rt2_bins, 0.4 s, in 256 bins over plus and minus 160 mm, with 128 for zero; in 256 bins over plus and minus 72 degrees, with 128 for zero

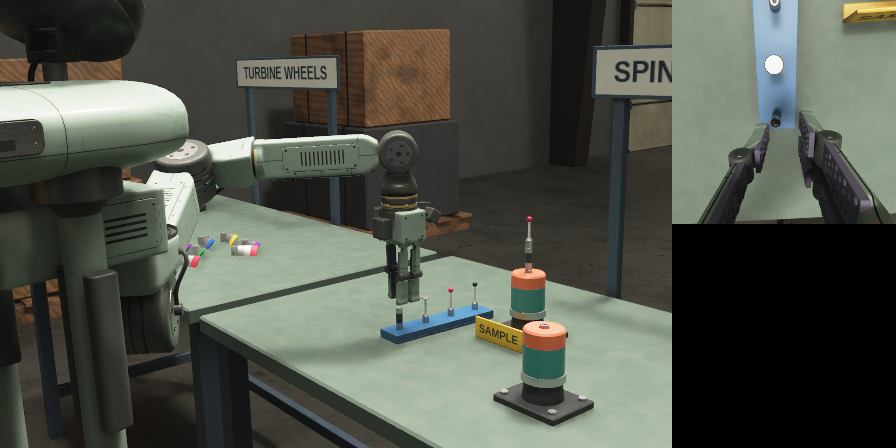R 742 -21 91, 0 -1 -100, -23 -97 1, 28. Base. Camera -276 -879 502, 69 69 -21, 70 -71 -3

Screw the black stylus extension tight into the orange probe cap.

0 130 134 121 128 128 132 195 128 128 128
